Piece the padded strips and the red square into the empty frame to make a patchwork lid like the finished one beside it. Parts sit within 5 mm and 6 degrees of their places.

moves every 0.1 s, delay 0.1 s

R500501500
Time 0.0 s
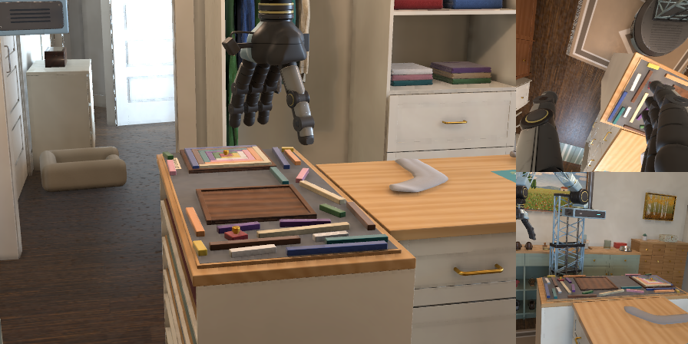C515 R507563562500600500449500586152t500408676i530590678m500590678r470590678e431413591

B501500505
B504500517
B508500533
R502501503 B512500548
R502501504 B515501558
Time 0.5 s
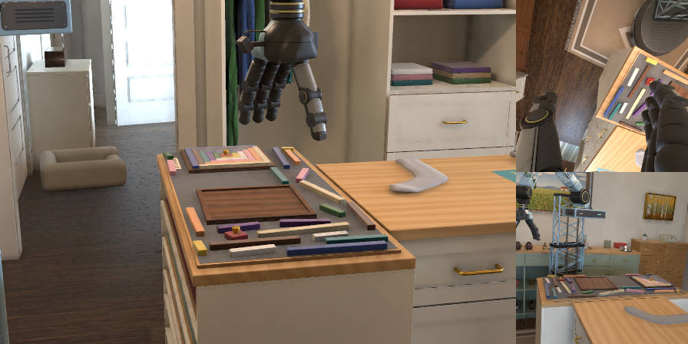C515 R514563574501600500443500582152t500408676i530590678m500590678r470590678e435413595

B516501565
B516501565
B515501561
B514501553
B511500540
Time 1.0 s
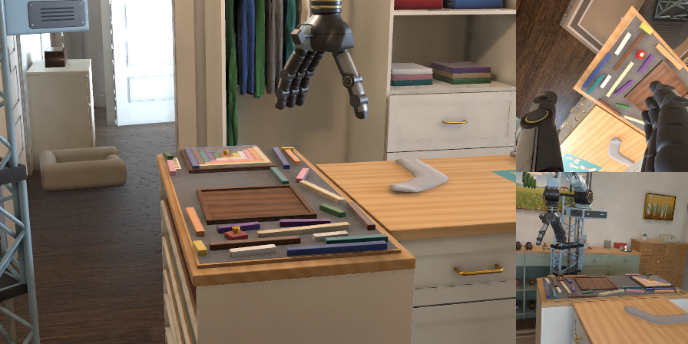C515 R534563620500600500426500568152t500408676i530590678m500590678r470590678e452413622

R499501499 B506500524
R499501497
R498500496
hold
R500501501
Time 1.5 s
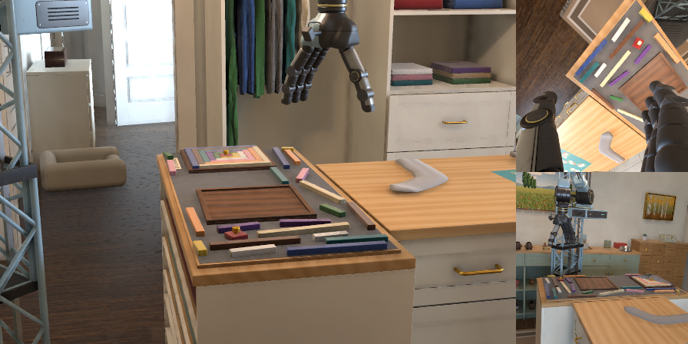C515 R538563631500600500422500563152t500408676i530590678m500590678r470590678e456413632

hold
hold
hold
hold
hold
Re496499501
